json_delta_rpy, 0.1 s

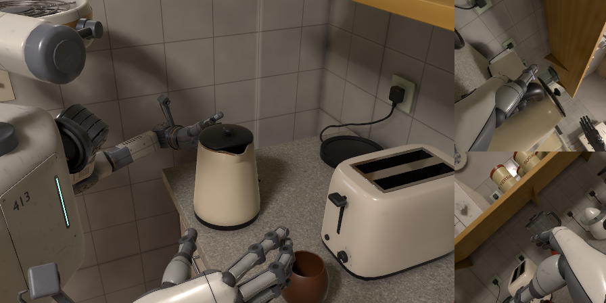R 425 -65 1214, 12 99 1, 95 -12 28, 96, tips 15 -12 123, 21 106 124, 4 106 125, -13 107 122, -28 104 102. L 230 402 1060, 37 -91 20, -91 -39 -13, 0, tips 66 -96 79, 22 -52 82, 5 -48 77, -12 -46 72, -29 -49 75. Camera 525 -431 1548, -24 83 -50, 96 27 -1

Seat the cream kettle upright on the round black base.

{"left": {"position": {"x": -0.4, "y": 0.4, "z": 2.0}, "rotation": {"roll": -0.2, "pitch": -0.9, "yaw": 0.1}}}
